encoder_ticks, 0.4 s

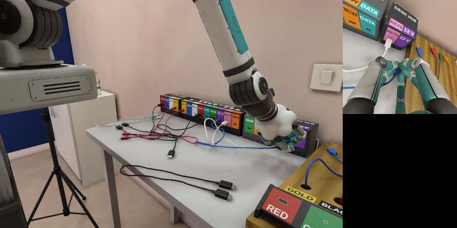R joints 45 53 102 -52 -28 135, 600 -409 86, 71 -19 -68, -45 -87 -22, 11, tips 0 -14 144, 11 -4 142, 6 9 142, -7 15 144, -14 -9 144. Torso joints 807. Base. Camera -31 -608 350, 62 72 -29, 75 -66 -3
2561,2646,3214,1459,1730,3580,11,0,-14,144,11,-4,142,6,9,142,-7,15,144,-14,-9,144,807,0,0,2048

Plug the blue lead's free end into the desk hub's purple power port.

2573,2723,3074,1151,1685,3761,0,0,-13,143,10,-3,142,5,7,141,-6,8,141,-9,-3,141,807,0,0,2048
